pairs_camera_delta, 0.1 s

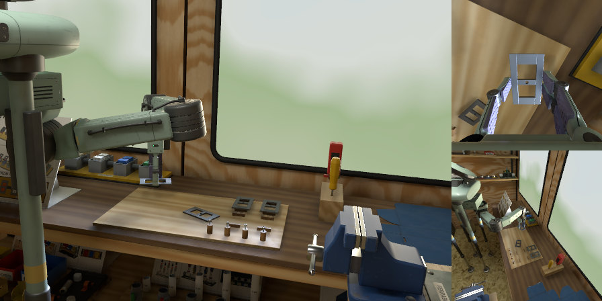R -236 91 1452, -4 97 25, -16 -25 95, 57. Base. Camera 529, 4 -97 -24

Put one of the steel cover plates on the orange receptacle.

position x=-25 y=-12 z=+18 rotation rx=+0.2 ry=-4.7 rz=-1.7 grip=-9 | base forward=+0 left=+0 turn_left=+0.0
